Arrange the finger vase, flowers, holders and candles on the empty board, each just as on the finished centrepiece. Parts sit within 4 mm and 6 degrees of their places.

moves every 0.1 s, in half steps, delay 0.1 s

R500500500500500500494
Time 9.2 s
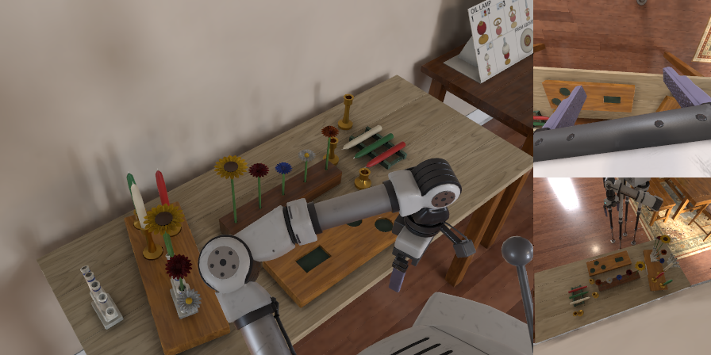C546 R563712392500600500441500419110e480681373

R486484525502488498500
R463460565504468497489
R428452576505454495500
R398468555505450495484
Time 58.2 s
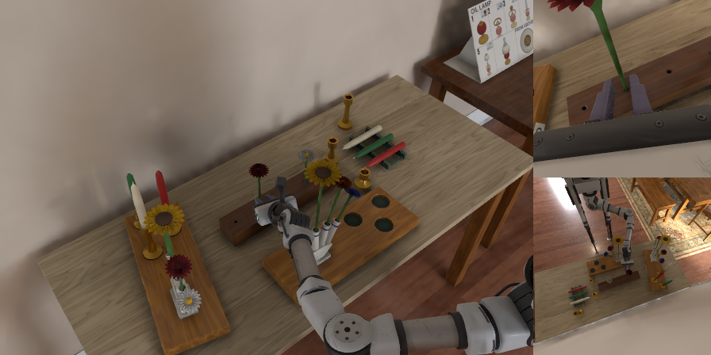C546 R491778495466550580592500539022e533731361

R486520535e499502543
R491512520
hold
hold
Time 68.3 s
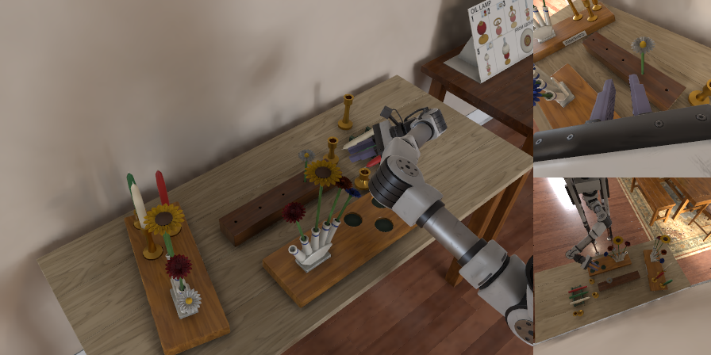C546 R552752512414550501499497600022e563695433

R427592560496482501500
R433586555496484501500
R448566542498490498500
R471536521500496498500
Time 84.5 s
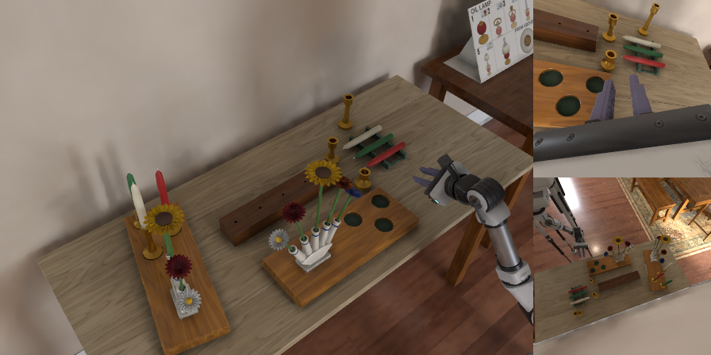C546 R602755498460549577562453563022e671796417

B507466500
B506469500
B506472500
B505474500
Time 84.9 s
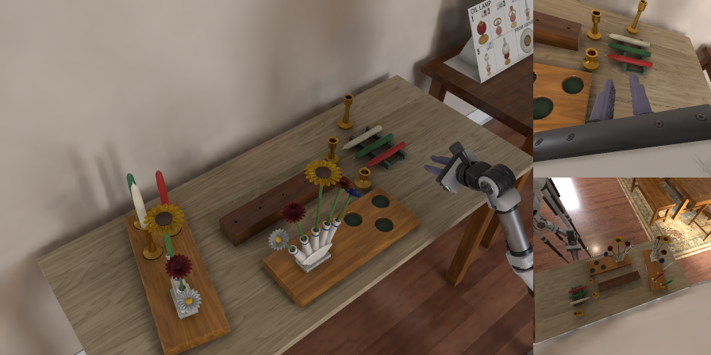C546 R612755508460549577562453563022e681796427

B505477500
B504480500
B503484500
B502487500
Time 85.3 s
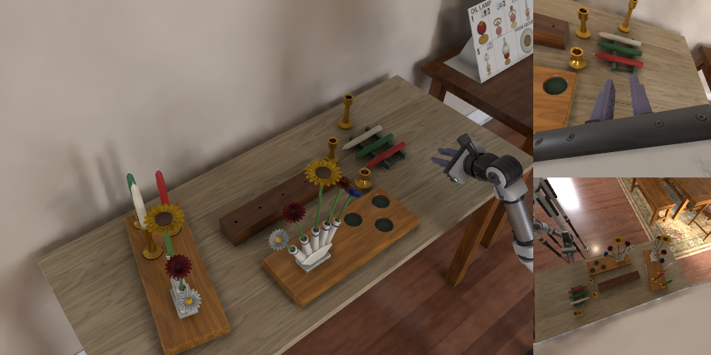C546 R618755516460549577562453563022e688796435

B502490500
B501493500
hold
hold
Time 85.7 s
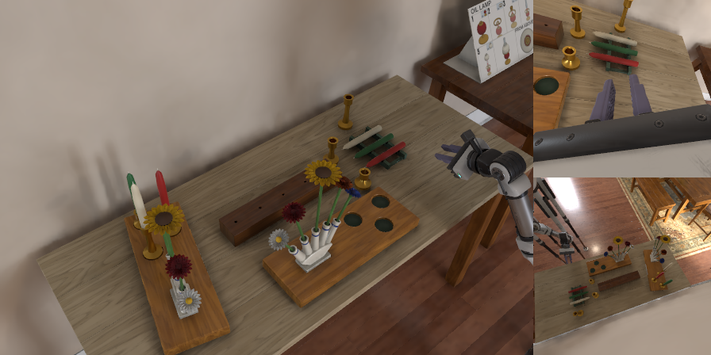C546 R621755519460549577562453563022e691796438

hold
hold
hold
R461530509487498504508
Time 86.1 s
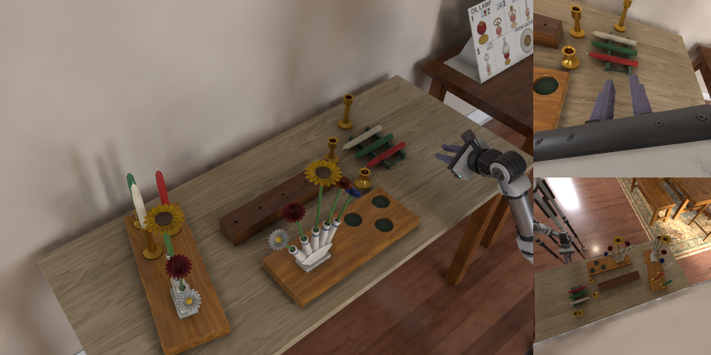C546 R621755519460549577562453563022e691796438

R420560518473494509516
R399578524464494513500
R398578522464494513524
R400576520464492513500
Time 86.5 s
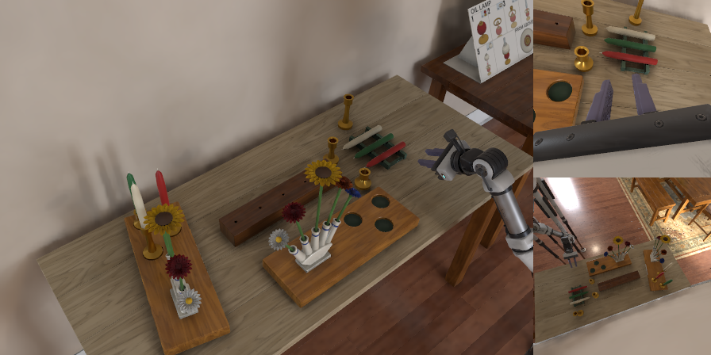C546 R609765522455558568563466570036e683792436

R398576520464492513508
R398576520464492515500
R404570519468494514500
R439544513479496510500
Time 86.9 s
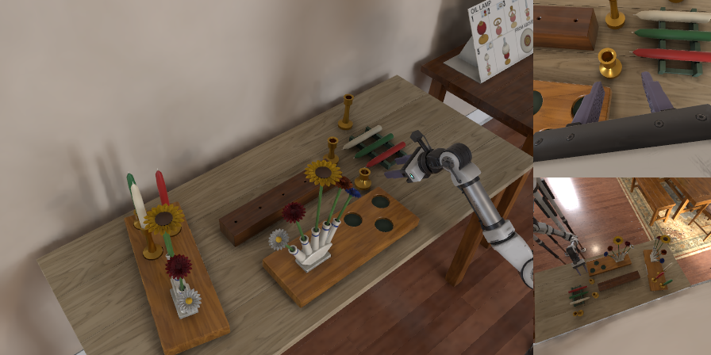C546 R588780526447569550561490579054e670785437

R474516505491498504500
hold
hold
hold
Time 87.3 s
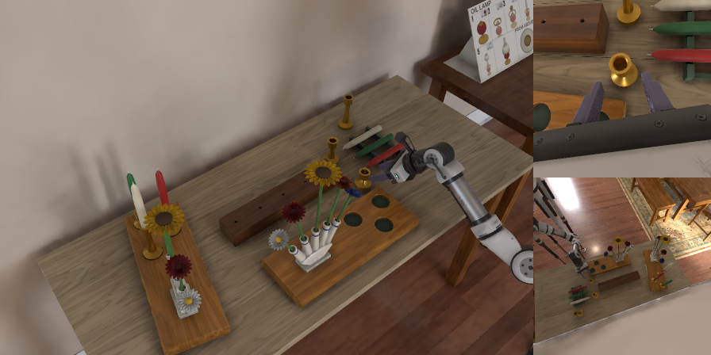C546 R581786528444571542560500580054e665782439

R484520511
R470540524
R462550529
R464546529500498500500
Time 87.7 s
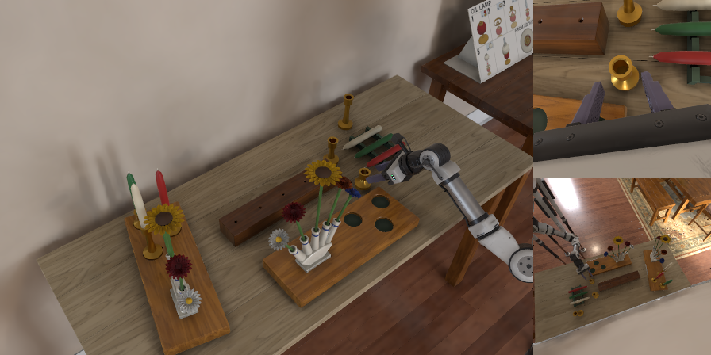C546 R578790530444571542560500580054e664782441

R467538522
R475530519
R488516510
R496506503
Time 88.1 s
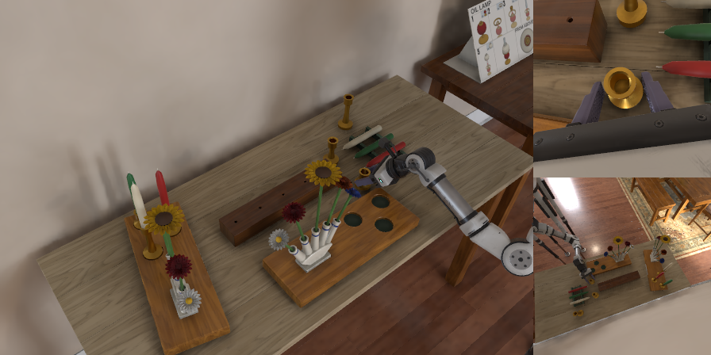C546 R571798535443571541559500580054e662782446

hold
R500500500500500500460
R500500500500500500460
R500500500500500500460
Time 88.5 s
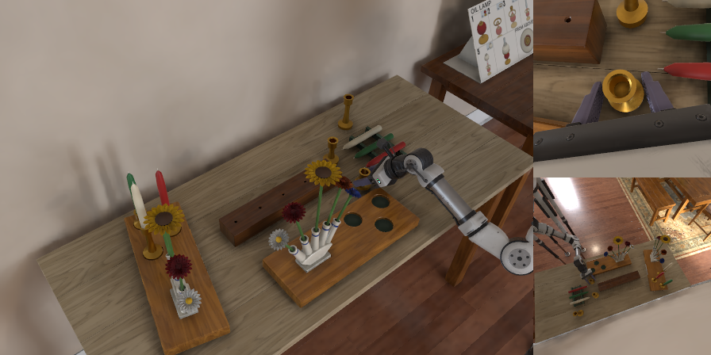C546 R571799535443571541559500580051e662782446

R500500500500500500460
R500500500500500500467
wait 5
R500472500
R502442498500502500500
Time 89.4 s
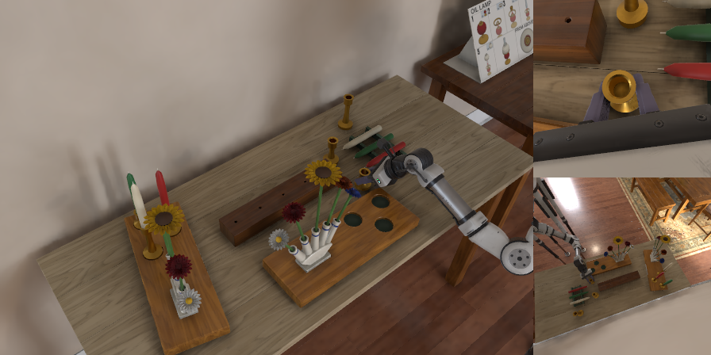C546 R571798535443571542559500581033e662782446

R503416483
R508412464
R515424438
R522446417
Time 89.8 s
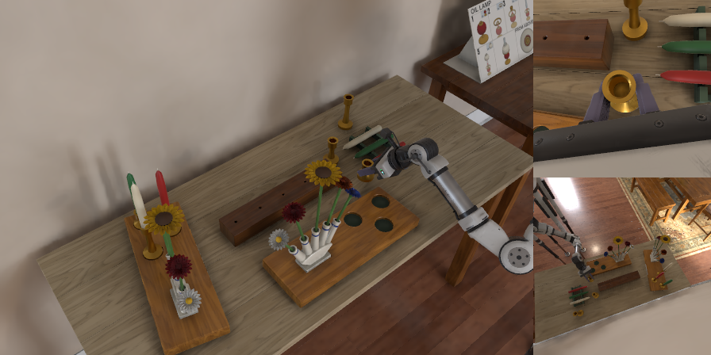C546 R571785532443571542560500580033e658777443

R528480395e552512438
R532510385e576526438
R537528378
R534528384
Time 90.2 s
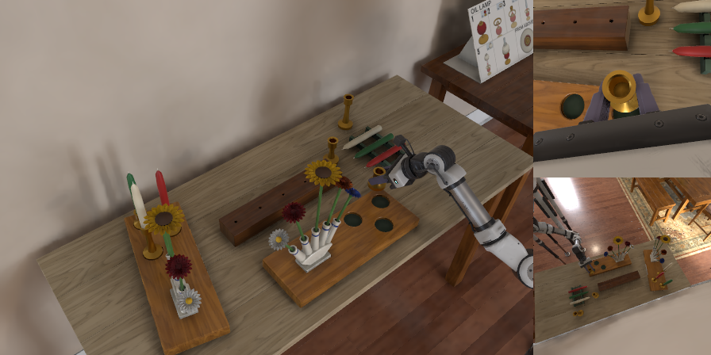C546 R577779512443571542560500580033e667779432

R523518425
R509510470
R502504498
hold
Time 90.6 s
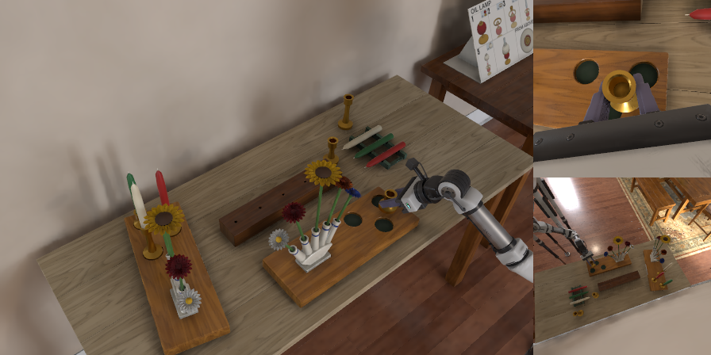C546 R582782497444571542560500580033e680784426

hold
R497510527
R491522554
R491526565502500502500
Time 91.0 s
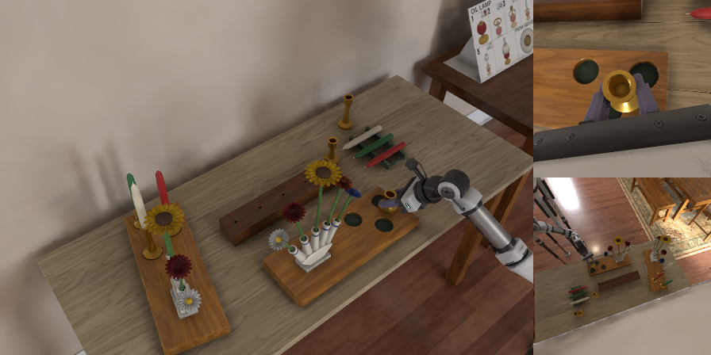C546 R581783498444571542560500580033e679784427

R493520552
R497516531
R499518514
R498520502
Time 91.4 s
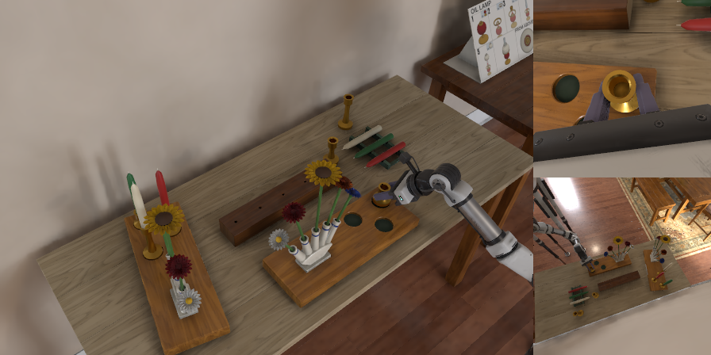C546 R580788509443570543560500580033e676785432

R500520500
hold
hold
R500502500
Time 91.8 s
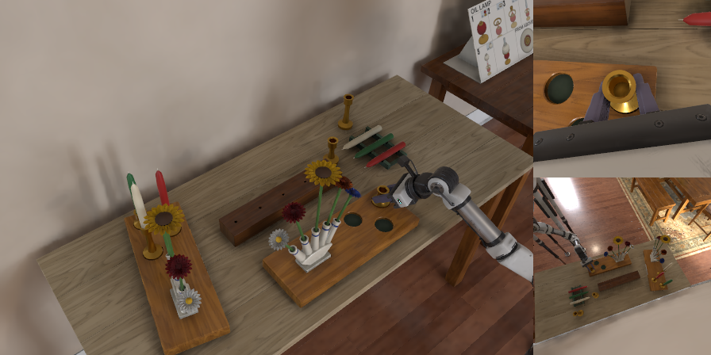C546 R580791509443570543560500580033e678787433

hold
hold
R500500500
hold
hold
hold
R500500500500500500521
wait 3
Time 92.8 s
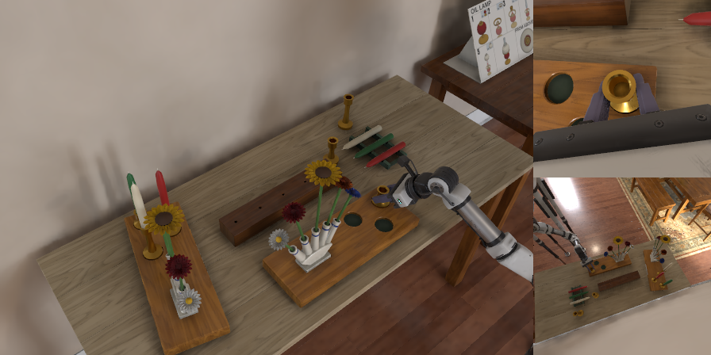C546 R580791509443570543560500580040e678787433

hold
hold
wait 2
R516474489
R533448478
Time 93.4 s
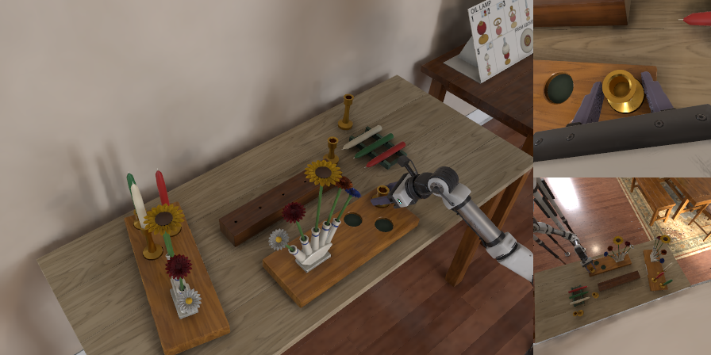C546 R580791509443570543560500580054e678787433

R540430473
R540426483
R535416516
R531410551
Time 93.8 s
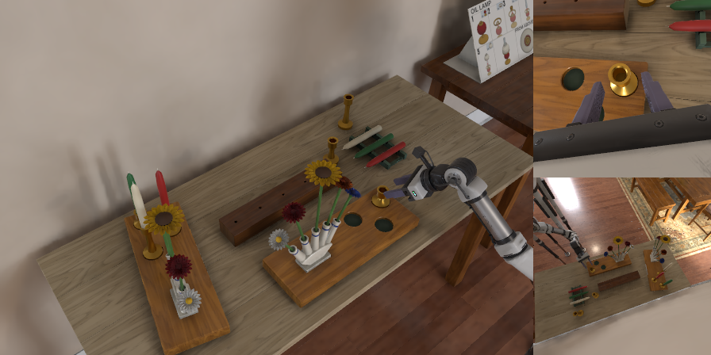C546 R588777505443570543560500580054e678785429

R522426590
R512452612498500498500
R503476630
R497486635
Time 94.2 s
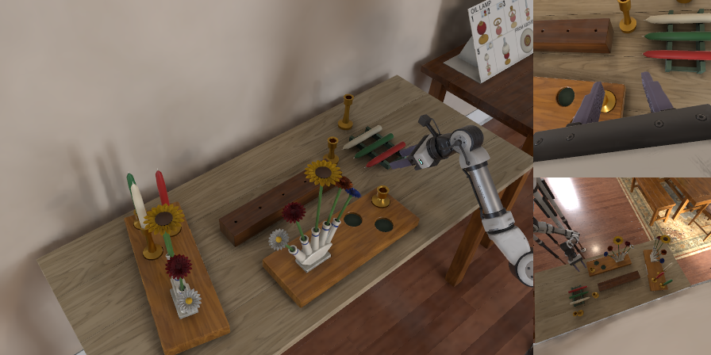C546 R591764523444571542560500580054e663776433

R492494638
R486498637
R477504634
R471508633
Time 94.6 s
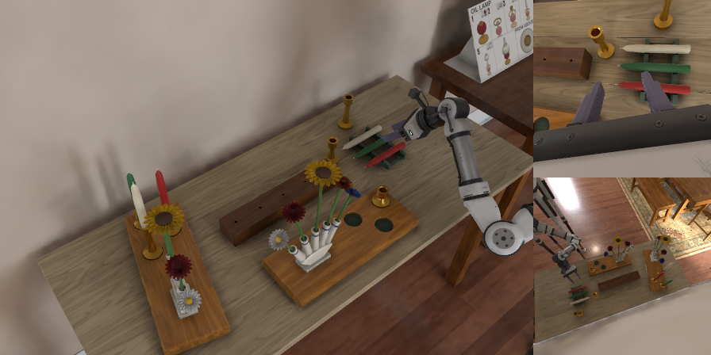C546 R589763551444571541560501580054e647768450

R462514631
R458516631
R454518630
R454518628
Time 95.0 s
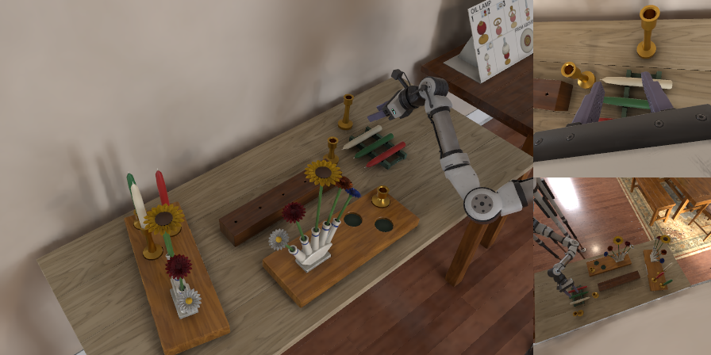C546 R582765578444571541560501580054e639760471

R454520628
R456518619
R471512578
R487506529
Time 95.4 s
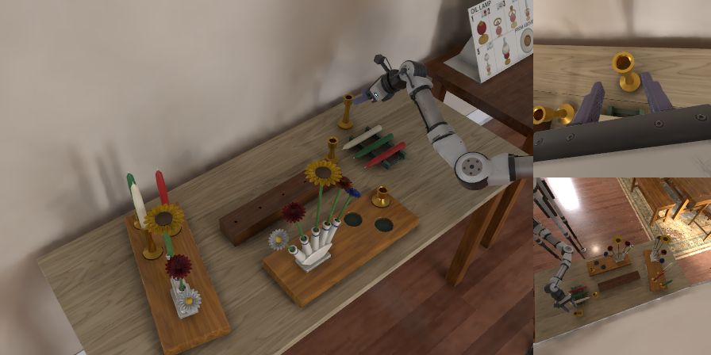C546 R573768603443571541560501580054e637751494

hold
hold
hold
hold
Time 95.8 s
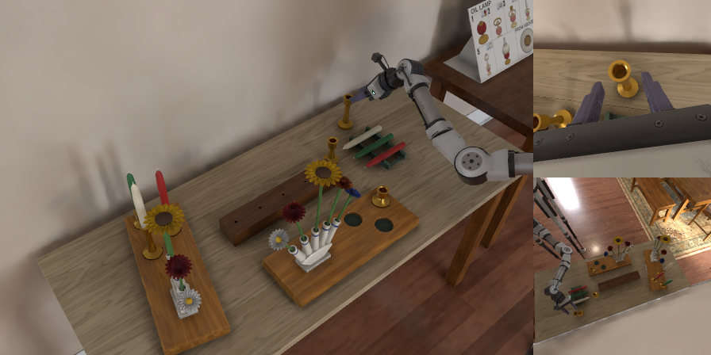C546 R573768604443571542560501580054e637749498

R490522502
R479542508
R470554515
R467544520
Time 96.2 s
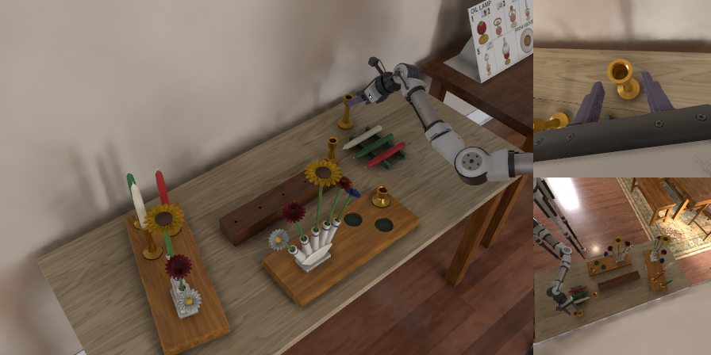C546 R570774605443571542560501580054e638750499

R473534519
R478524516
R488514510
hold
